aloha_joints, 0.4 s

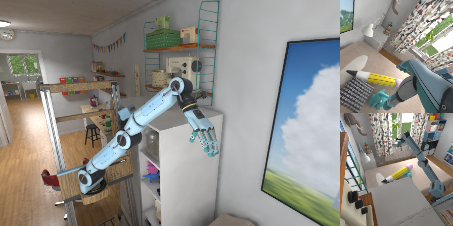R joints -31 40 -6 11 -12 94 23, 815 244 1563, 1 0 -100, 100 0 1, 96, tips 15 -12 123, 21 106 124, 4 106 125, -13 107 122, -28 104 102. Torso joints 748. Camera 1221 -193 1867, -78 55 -29, 58 82 0
[-0.539, 0.704, -0.113, 0.201, -0.206, 1.642, 0.396, 1.00, 0.015, -0.012, 0.123, 0.021, 0.106, 0.124, 0.004, 0.106, 0.125, -0.013, 0.107, 0.122, -0.028, 0.104, 0.102, 0.748]

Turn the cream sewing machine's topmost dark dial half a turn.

[-0.538, 0.704, -0.112, 0.200, -0.207, 1.644, 0.396, 1.00, 0.015, -0.012, 0.123, 0.021, 0.106, 0.124, 0.004, 0.106, 0.125, -0.013, 0.107, 0.122, -0.028, 0.104, 0.102, 0.794]
